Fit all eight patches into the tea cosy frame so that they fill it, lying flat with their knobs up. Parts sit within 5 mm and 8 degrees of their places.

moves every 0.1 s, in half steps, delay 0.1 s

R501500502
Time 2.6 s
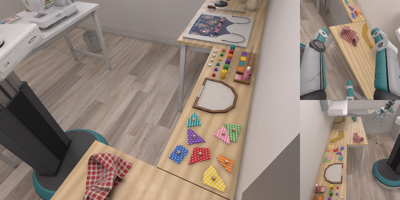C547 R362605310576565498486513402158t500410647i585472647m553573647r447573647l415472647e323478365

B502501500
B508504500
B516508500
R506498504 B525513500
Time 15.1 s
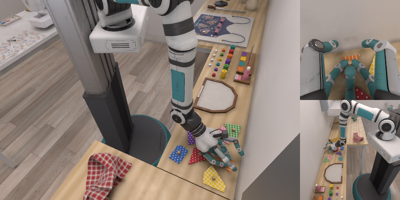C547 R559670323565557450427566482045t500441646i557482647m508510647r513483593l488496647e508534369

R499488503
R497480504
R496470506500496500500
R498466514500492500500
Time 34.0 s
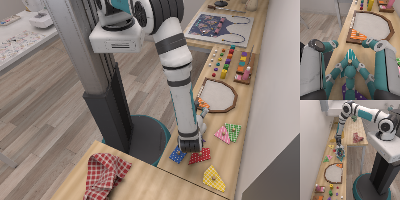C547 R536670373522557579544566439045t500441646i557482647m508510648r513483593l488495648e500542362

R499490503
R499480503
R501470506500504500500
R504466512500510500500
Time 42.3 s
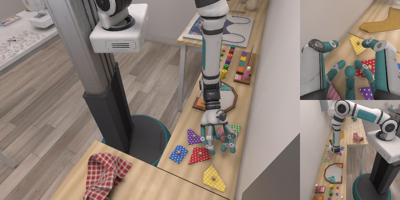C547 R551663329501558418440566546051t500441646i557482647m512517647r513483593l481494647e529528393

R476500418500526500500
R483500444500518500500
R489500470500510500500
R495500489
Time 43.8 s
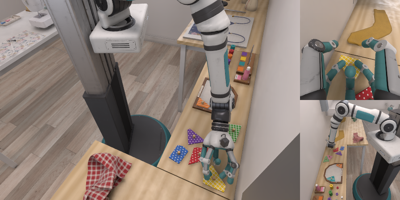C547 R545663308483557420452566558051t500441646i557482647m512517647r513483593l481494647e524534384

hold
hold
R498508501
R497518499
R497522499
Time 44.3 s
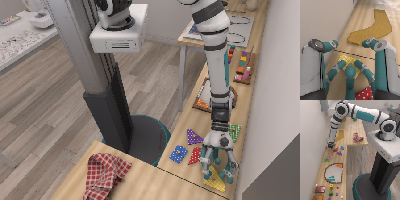C547 R544664308483557420452566558051t500441646i557482647m512517647r513483593l481494647e524535384

R498520501
R499516503
R499510503
R498504501
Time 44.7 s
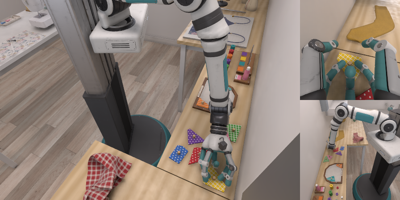C547 R544669308483557420452566558051t500441646i557482647m512517647r513483593l481494647e525539383

hold
hold
hold
Rm496495500l506502500
hold
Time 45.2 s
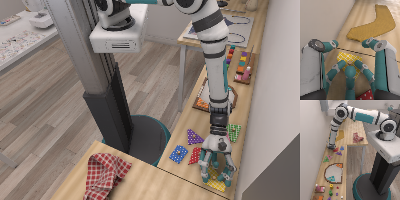C547 R544670308483557420452566558051t500441646i557482647m512517647r513483593l481494647e525540383

hold
Rm497496499l505502499
Rm498497500l503501500
hold
Rm498497500l503501500
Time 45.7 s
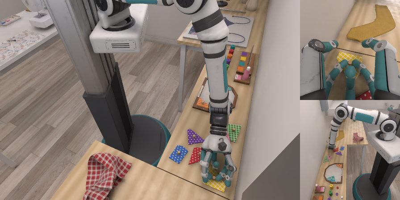C547 R544670308483557420452566558047t500441646i557482647m508511647r513483593l487496647e525540383

Rm497496499l504502499
Rm497496498l505502498
Rm496496496l506503496
hold
Rm496498497l505504496
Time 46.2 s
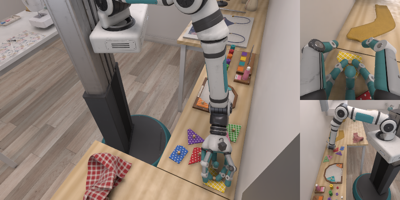C547 R544670308483557420452566558046t500441646i557482647m508510647r513483593l488495648e525540383

R498496501
R498488501
R499480503
R501472506500498500500
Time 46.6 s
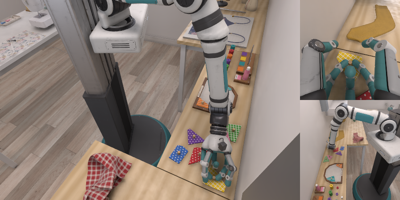C547 R544669308483557420452566558046t500441646i557482647m508511647r513483593l489496646e525539383

R501466515500492500500
R507468537500480500500
R514474562500468500500
R521484590500452500500
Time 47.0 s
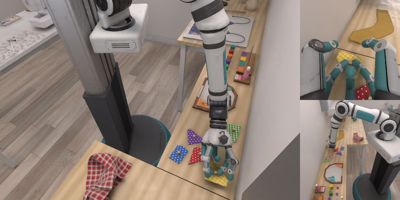C547 R546663312489558419448566554046t500441646i557482647m508511647r513483593l488496646e524532385

R528494612499440498500
R531500621499434498500
R533500622500430500500
R533500622500430500500
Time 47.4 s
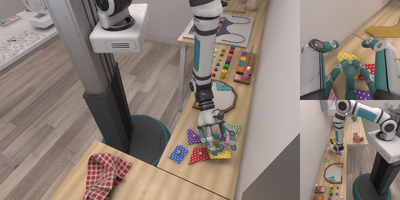C547 R553661335524557421430566527046t500441646i557482647m508511647r513483593l488496646e526525392

R532500620502430499500
R534500620502430499500
R536498619501430497500
R536498619501428497500
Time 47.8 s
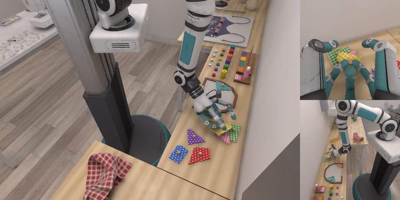C547 R561661362559558444425566489046t500441646i557482647m508511647r513483593l488496646e528524395

R537500616500428500500
R537500612500430500500
R537500607502434499500
R530506590502444499500
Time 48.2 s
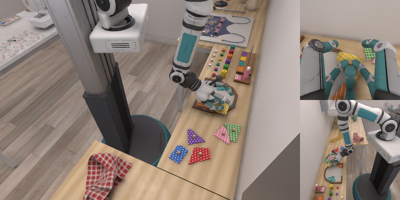C547 R570661389579558481441566453046t500441646i557482647m508511647r513483593l489496646e528524396

R523514567501456497500
R514524540501474497500
R506528517500488500500
R502522504
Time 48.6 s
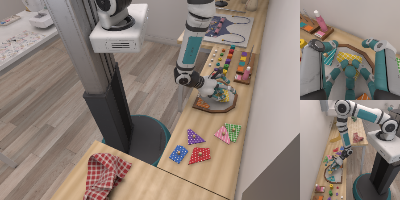C547 R575664406582557508460566437046t500441646i557482647m508511647r513483593l489496646e531527397

R499514498
R497508499
hold
hold
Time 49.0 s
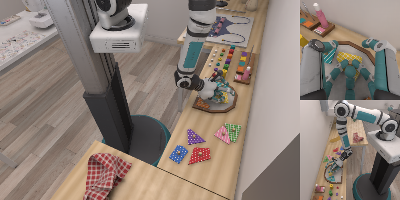C547 R576668407581558509460566436046t500441646i557482647m508511647r513483593l489496646e532531396

hold
hold
hold
R499498498
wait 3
Rm503505500l494498500
hold
Rm504505500
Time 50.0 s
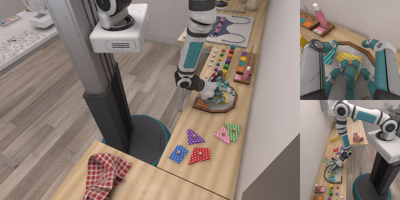C547 R576668406581558509460566436047t500441646i557482647m508511647r513483593l488496646e532531396

Rm504505500l494498500
Rm502502500
Rl498499500
hold
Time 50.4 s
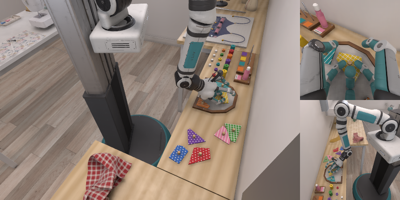C547 R576668406581558509460566436051t500441646i557482647m512517647r513483593l481494646e532531396

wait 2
R499492498
R499484498
R498476501
R496474502500506500500
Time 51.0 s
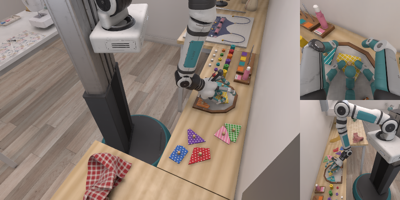C547 R576667406581558509460566436051t500441646i557482647m512517647r513483593l481494646e531529396

R499478503500516500500
R500484504500526500500
R499490507500538500500
R498496505500548500500
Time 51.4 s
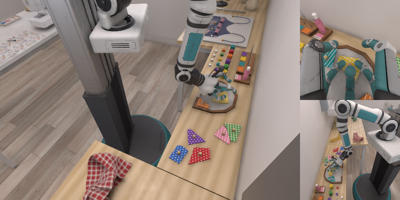C547 R576662406582558500453566441051t500441646i557482647m512517647r513483593l481494646e532525402

R498500505499554503500
R499498507499556503500
R501498506499558503500
R500498504499558503500
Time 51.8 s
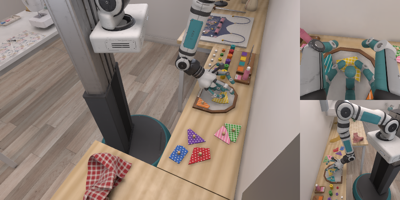C547 R576662407575559470434566463051t500441646i557482647m512517647r513483593l481494646e539524423

R502498504500556500500
R502498504500552500500
R500500504501542502500
R500500504501528502500
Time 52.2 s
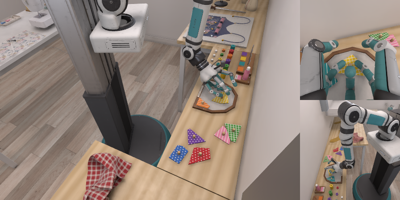C547 R576662407556559443424565493051t500441646i557482647m512517647r513483593l481494646e540523442

R500498500500516500500
R499498498500508500500
hold
hold
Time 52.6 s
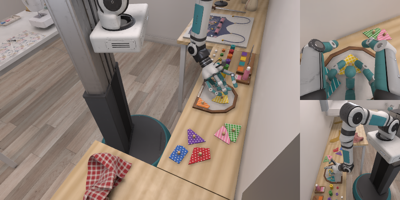C547 R576662407547560435424565505051t500441646i557482647m512517647r513483593l481494646e540523447

R499508498
R498518496
R498524496
R498522496
